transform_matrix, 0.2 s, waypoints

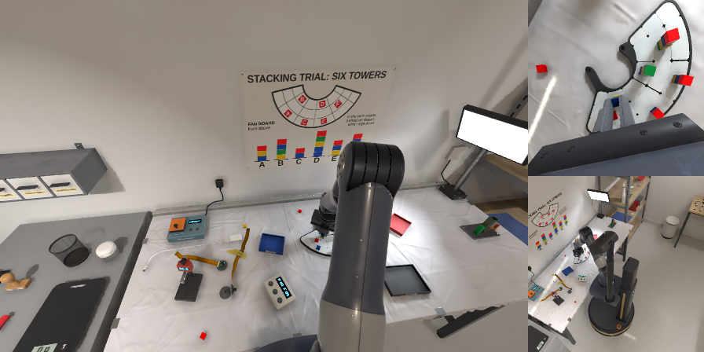R 519 -180 43, 18 -12 -98, -56 -83 -1, 14. Base. Head -8 38. Camera 27 141 758, 78 -11 -62, -14 -99 0
matrix: 0.805 -0.565 0.183 0.519 -0.553 -0.825 -0.116 -0.180 0.216 -0.008 -0.976 0.043; gripper: 0.014
base: 0.000 0.000 0.000
head: -0.138 0.662

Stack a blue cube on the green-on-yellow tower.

matrix: 0.805 -0.565 0.183 0.520 -0.553 -0.825 -0.116 -0.180 0.216 -0.008 -0.976 0.043; gripper: 0.028
